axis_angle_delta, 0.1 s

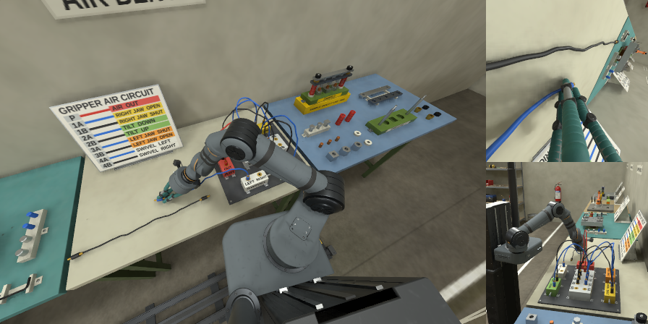R 371 440 21, 0 74 -67, -87 33 36, 19. Base. Head -13 55. Camera 10 152 715, 56 -12 -82, -22 -98 0

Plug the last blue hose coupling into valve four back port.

position: 0.0 0.1 -0.2; rotation: -0.75 -0.66 -0.01 0.1; gripper: 0.0
base: 0.0 0.0 0.0
